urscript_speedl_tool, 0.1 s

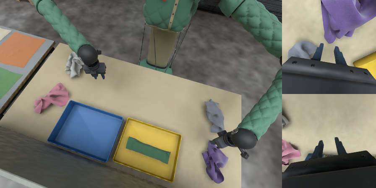R -234 708 417, 0 100 1, 100 0 1, 38. L 461 775 44, 0 100 1, -93 0 -36, 36. Base. Camera 847, 3 92 40, 100 -4 0

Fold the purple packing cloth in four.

speedl(in_tool([0.000, 0.000, 0.000, 0.00, 0.00, 0.00]), a=5) # right
rq_move(167) # right
speedl(in_tool([0.009, 0.001, 0.098, 0.00, 0.07, 0.05]), a=5) # left
rq_move(186) # left
set_base([0.000, 0.000, 0.00])
